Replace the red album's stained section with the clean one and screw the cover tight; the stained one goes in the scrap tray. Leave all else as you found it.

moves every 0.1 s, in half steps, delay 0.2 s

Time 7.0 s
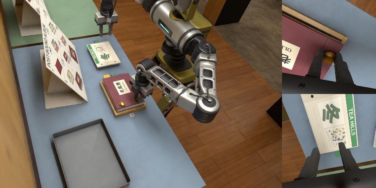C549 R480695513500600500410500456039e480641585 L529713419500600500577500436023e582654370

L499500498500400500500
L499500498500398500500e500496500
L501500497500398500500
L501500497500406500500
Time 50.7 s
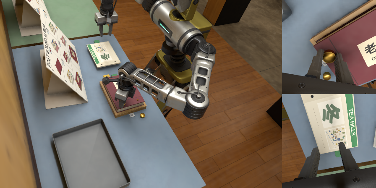C549 R480695513500600500410500456039e480641586 L511713410500600500516500599024e572653372

L500500500500390500500e502500499
L500500500500390500500
L500500500500390500500
L500500500500390500500e502500499
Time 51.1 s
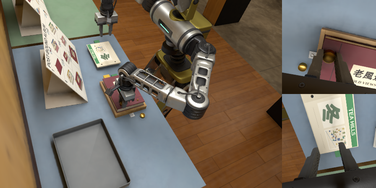C549 R480695513500600500410500456039e480641586 L511713410500600500431500572024e572653372

L500500500500390500500
L500500500500390500500
L500500500500390500500e502500499
L500500500500388500500
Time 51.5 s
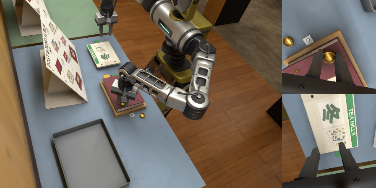C549 R480695513500600500410500456039e480640586 L511713410500600500400500508024e572654372

L500500500500388500500
L500500500500390500500e498500501
L500500500500390500500
L500500500500390500500
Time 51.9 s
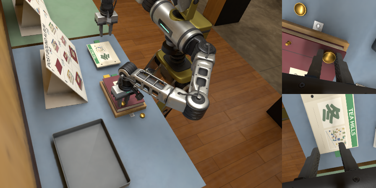C549 R480695513500600500410500456039e480640585 L511713410500600500427500431024e572654372

Re501500502 L499500498500390500500e498498501
L499500498500390500500
L499500498500390500500
L499500498500390500500
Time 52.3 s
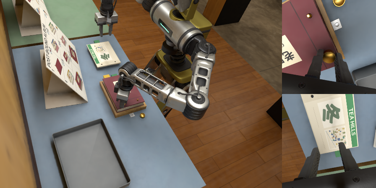C549 R480695513500600500410500456039e480640586 L511713410500600500512500401024e572654372

L499500498500390500500e502500499
L499500498500388500500
L499500498500388500500
L499500498500390500500e502500499
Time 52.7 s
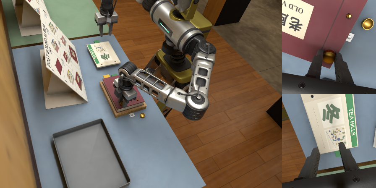C549 R480695513500600500410500456039e480640586 L511713410500600500581500442024e572655372

Re499506498 L499500498500390500500
L499500498500390500500
L499500498500390500500e502500499
L499500498500388500500
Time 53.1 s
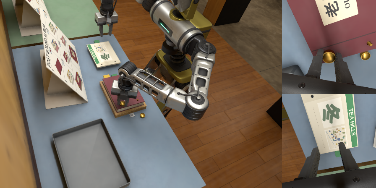C549 R480695513500600500410500456039e480641585 L511713410500600500599500510024e572655372

L499500498500414500500
L499500498500458500500
hold
hold
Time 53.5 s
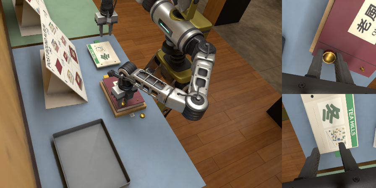C549 R480695513500600500410500456039e480641585 L511713410500600500576500565024e572656372

L499500498500502500512
hold
L500500500
L501500502500500500500
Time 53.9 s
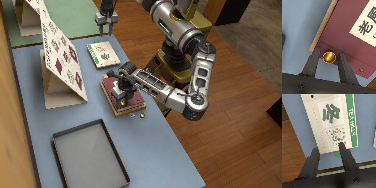C549 R480695513500600500410500456039e480641585 L510713410500600500576500565036e572656372

L501500502500508500500
L500500500500546500500e503494498
L500500500500586500500
L500500500500606500500
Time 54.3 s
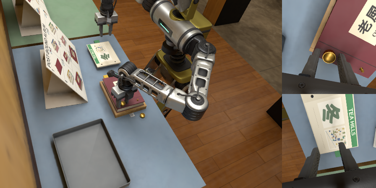C549 R480695513500600500410500456039e480640585 L511713410500600500585500553036e572655372

L500502500500610500500
L500500500500610500500e502496499
L500500500500610500500
L500500500500610500500
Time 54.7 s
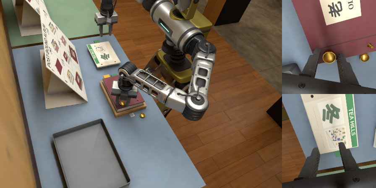C549 R480695513500600500410500456039e480640585 L511713410500600500597500475036e572655372

L500500500500610500500
L500498500500610500500e499490498
L500500500500610500500
L500500500500610500500
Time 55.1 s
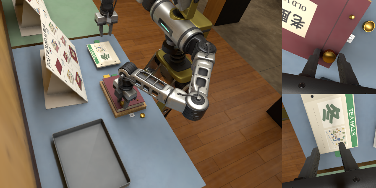C549 R481696513500600500410500456039e480641586 L511713410500600500538500407036e572654372

L500498500500612500500
L500500500500610500500
L500500500500610500500e498494501
L500502500500610500500
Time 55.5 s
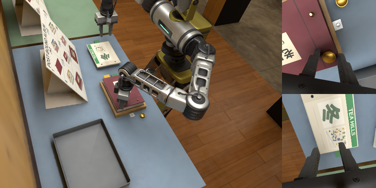C549 R480695513500600500410500456039e480641586 L510713410500600500466500406036e572654372

L500500500498610501500
L500500500498610501500
L500500500500610500500e497494499
L500500500500610500500
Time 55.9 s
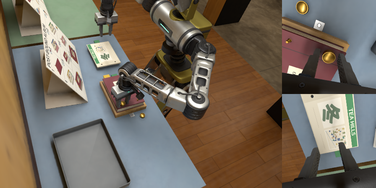C549 R480695513500600500410500456039e480641585 L511713410500600500404500471036e572654372

L500500500500610500500
L500500500500610500500
L500500500500610500500
L500500500500610500500e502496499
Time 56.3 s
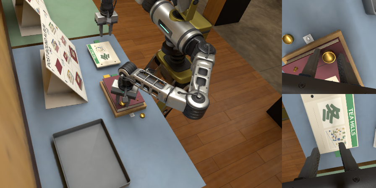C549 R480695513500600500410500456039e480641586 L511713410500600500409500542036e572654372

L500500500500610500500
L499500498500610500500
L500500500500610500500e499494498
L500500500500610500500
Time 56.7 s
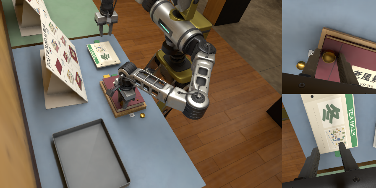C549 R480695513500600500410500456039e480641585 L511713410500600500470500595036e572654372

L500500500500604500500
L500500500500564500500
L500500500501522502500
hold
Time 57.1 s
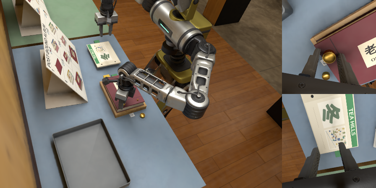C549 R480695513500600500410500456039e480641586 L510713410500600500537500593036e572653372

L500500500500500500500
L500500500500500500480
hold
hold
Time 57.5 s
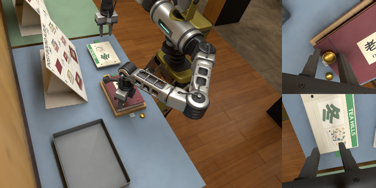C549 R480695513500600500410500456039e480641586 L511713410500600500539500592024e572653372

hold
L500500500500492500500
L500500500500454500500
L500500500500412500500
L500500500500394500500e497494499
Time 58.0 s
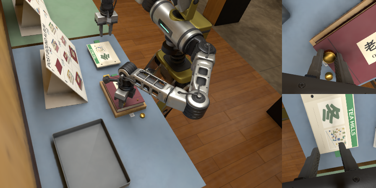C549 R480695513500600500410500456039e480641586 L511713410500600500533500595024e572653372

L500500500500390500500
L500500500500390500500
L500500500500390500500
L500500500500390500500
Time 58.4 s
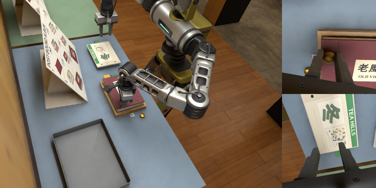C549 R480695513500600500410500456039e480641586 L511713410500600500456500590024e572653372

L500500500500390500500e497494499
L500500500500390500500
L500500500500388500500
L500500500500388500500
